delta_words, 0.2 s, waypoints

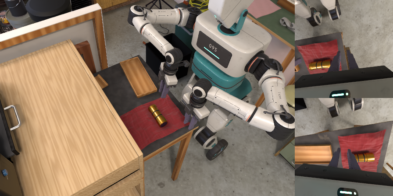R 85 989 758, -14 99 -3, 24 1 -97, 29. L 201 976 563, -6 100 -4, 49 -1 -87, 26. Base. Camera 1064, 0 81 59, 100 -1 0

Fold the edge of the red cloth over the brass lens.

R right 6 down 1 away 17 tipaway 1 ccw 12 tipright 1 close 3 L left 12 down 10 away 36 tipnear 1 tipleft 2 B500500500
